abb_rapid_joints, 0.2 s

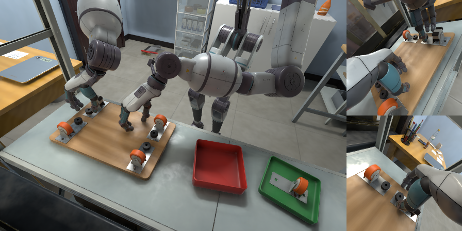R joints 104 26 -113 78 53 -80 126, 825 -186 758, 0 1 -100, 50 -86 -1, 48, tips 25 21 154, 33 89 154, 9 89 155. L joints 53 22 -47 98 16 -71 37, 731 16 747, 1 -1 -100, -98 20 -1, 39, tips 21 -31 152, 33 -88 154, 9 -92 154. Torso joints 476. Base. Camera 1033 413 1253, -58 -43 -69, -65 76 7
T_ROB_R: MoveAbsJ [103.9,26.3,-113.3,78.4,52.9,-80.2,126.0], vmax, fine, tool0;
T_ROB_R: g_MoveTo 48.0;
T_ROB_R: Set_thumb [25.4,20.6,153.9];
T_ROB_R: Set_index [33.5,88.8,154.4];
T_ROB_R: Set_middle [8.6,89.2,154.8];
T_ROB_L: MoveAbsJ [53.5,22.3,-46.6,97.7,15.6,-71.4,36.9], vmax, fine, tool0;
T_ROB_L: g_MoveTo 39.3;
T_ROB_L: Set_thumb [21.5,-30.5,151.7];
T_ROB_L: Set_index [33.0,-88.5,154.1];
T_ROB_L: Set_middle [8.8,-92.0,153.8];
Set_torso [475.6];
Set_base [0.0,0.0,0.0];

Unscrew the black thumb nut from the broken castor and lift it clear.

T_ROB_R: MoveAbsJ [103.9,27.5,-113.4,76.8,53.1,-78.6,123.8], vmax, fine, tool0;
T_ROB_R: g_MoveTo 43.5;
T_ROB_R: Set_thumb [19.4,25.6,152.9];
T_ROB_R: Set_middle [8.6,89.2,154.9];
T_ROB_L: MoveAbsJ [53.1,22.2,-47.0,96.9,15.0,-70.7,37.0], vmax, fine, tool0;
T_ROB_L: g_MoveTo 46.4;
T_ROB_L: Set_thumb [21.4,-24.8,152.9];
T_ROB_L: Set_index [33.2,-91.9,154.8];
T_ROB_L: Set_middle [8.8,-92.1,153.9];
Set_base [0.2,-0.2,0.0];
